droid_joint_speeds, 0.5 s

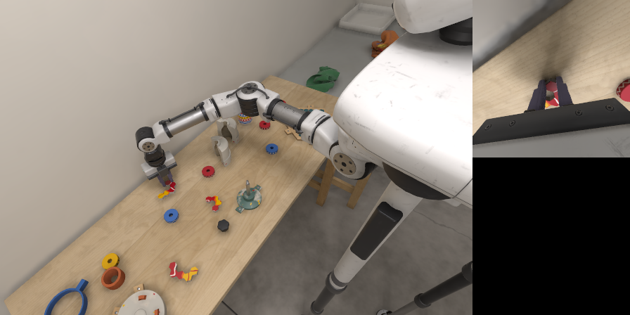R joints 5 89 -99 73 93 -81 77, 764 322 878, -1 1 -100, -16 -99 -1, 21. Torso joints 686. Base. Camera 107 476 1662, 52 -40 -75, -68 -72 -9

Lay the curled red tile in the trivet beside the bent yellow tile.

[0.14, 0.20, 0.10, 0.18, 0.14, -0.14, -0.08, 0.89, -0.003, 0.000, 0.000, 0.000]
